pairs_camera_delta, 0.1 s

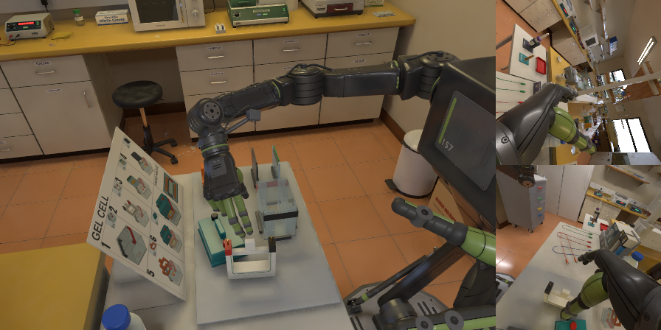R -6 100 760, 36 77 52, 1 56 -83, 96, tips 15 -12 123, 23 106 124, 6 106 125, -10 41 66, -21 39 60. L 146 92 327, -97 -22 6, 22 -83 51, 96, tips 15 12 123, 21 -106 124, 4 -106 125, -13 -107 122, -28 -104 102. Base. Camera 1586, -4 -78 -62

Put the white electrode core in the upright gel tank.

R: position x=+1 y=+7 z=+4 grip=-6 thumb thumb_x=+0 thumb_y=+10 thumb_z=+1 index index_x=+0 index_y=-14 index_z=+1 middle middle_x=+0 middle_y=-11 middle_z=+0 ring ring_x=+1 ring_y=-1 ring_z=+1 little little_x=+1 little_y=+0 little_z=+0 | L: position x=+0 y=+0 z=+0 rotation rx=-0.1 ry=+0.0 rz=+0.0 | base forward=+0 left=+0 turn_left=+0.0
